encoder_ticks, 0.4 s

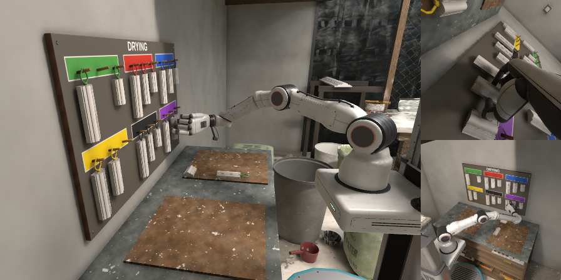R joints 47 72 48 -55 -93 -2, 829 -436 1008, 99 -14 0, 14 99 0, 25, tips 23 35 155, 24 99 156, 9 64 89, -15 60 79, -31 60 72. Torso joints 537. Base. Camera 505 857 1382, 9 -94 -32, -100 -9 -1
2582,2863,2589,1419,993,2021,25,23,35,155,24,99,156,9,64,89,-15,60,79,-31,60,72,537,0,0,2048

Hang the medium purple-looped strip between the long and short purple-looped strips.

2582,2865,2591,1421,995,2017,10,23,39,153,24,95,155,9,65,89,-15,61,79,-31,60,72,537,0,0,2048
